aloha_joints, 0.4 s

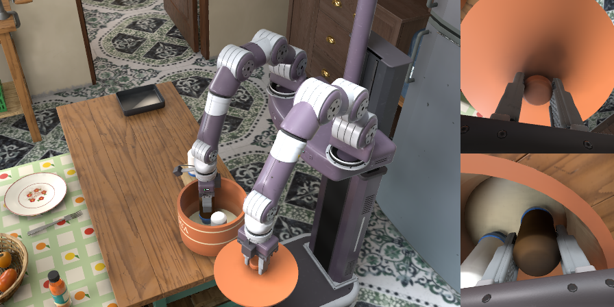R joints -26 49 22 85 1 24 -135, 438 3 98, -1 1 -100, -34 -94 0, 49. L joints 24 33 18 93 0 37 0, 445 360 216, -1 0 -100, -41 91 0, 35. Torso joints 809. Base. Camera 846 1042 1290, -32 -68 -66, -91 42 1
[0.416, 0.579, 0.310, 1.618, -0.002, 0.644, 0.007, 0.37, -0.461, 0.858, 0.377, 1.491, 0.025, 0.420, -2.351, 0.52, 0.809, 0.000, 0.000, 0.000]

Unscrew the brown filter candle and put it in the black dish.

[0.415, 0.574, 0.308, 1.620, -0.002, 0.649, 0.007, 0.00, -0.464, 0.853, 0.385, 1.493, 0.002, 0.411, -2.937, 0.65, 0.809, 0.000, 0.000, 0.000]
